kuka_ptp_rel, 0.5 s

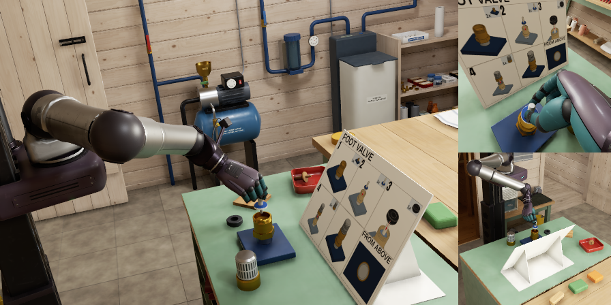R joints 74 86 63 123 30 -69 -35, 486 -151 162, 43 19 -88, 41 -91 0, 2, tips 16 34 124, 16 57 126, 7 45 63, -10 43 57, -22 41 51. Torso joints 897. Camera -14 -1262 805, 33 86 -39, 91 -40 -12

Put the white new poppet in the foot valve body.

PTP_REL {A1 -0.52, A2 2.13, A3 -2.60, A4 -1.52, A5 -3.19, A6 0.68, A7 1.23}
GRIP(0.0)
